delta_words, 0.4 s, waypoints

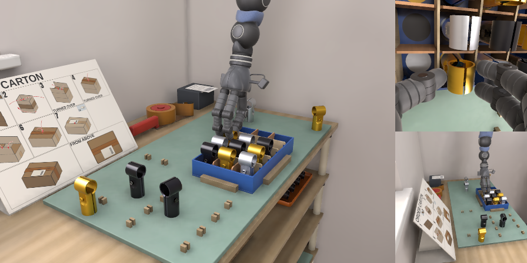R 86 375 924, -15 96 -23, -53 -28 -81, 35, tips 0 -29 176, 15 28 178, -15 29 178. Base. Camera 470, 0 38 93, 100 1 0

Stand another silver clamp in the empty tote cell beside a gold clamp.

R right 5 up 32 away 58 tipaway 1 ccw 2 open 7t500496500i500504500m500503500
